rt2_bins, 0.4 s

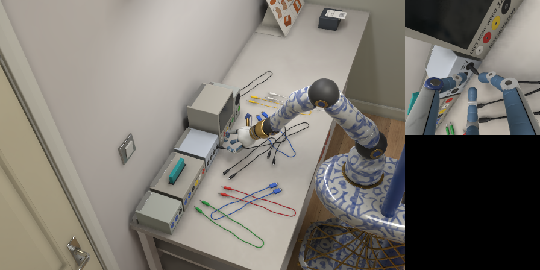R 614 46 910, 74 1 -67, -67 -1 -74, 25, tips 0 -20 147, 18 10 146, -18 10 146. Base. Camera 68 1230 2287, 35 -61 -71, -90 -43 -8

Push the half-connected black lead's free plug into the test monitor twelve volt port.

0 125 126 132 128 130 130 212 128 129 128 127 127 128 129 127 128 128 128 128
